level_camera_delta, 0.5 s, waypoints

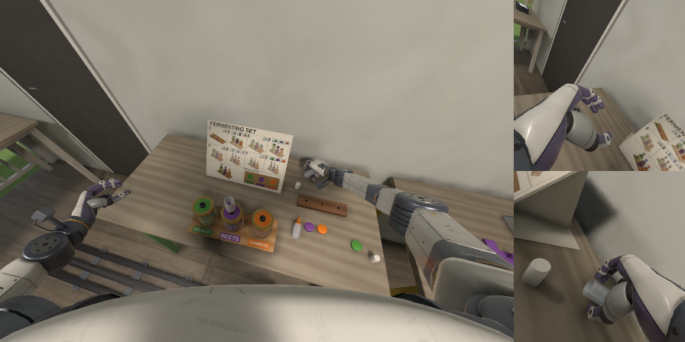R 288 743 567, -10 94 31, -47 -32 82, 50, tips 15 14 124, 23 79 126, 6 79 125, -10 40 66, -22 39 59. L -461 494 312, 56 34 75, 80 0 -60, 45, tips 15 -17 125, 23 -77 125, 6 -76 125, -10 -40 66, -22 -39 60. Base. Head 0 52. Camera 769, 0 79 62, 100 0 0

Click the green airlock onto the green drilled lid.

R500501500500500500466t502528495i499480497m500481497r500500498l501500498 L500500500t500500500i500500500m500500500r500500501l500500500 B500500500
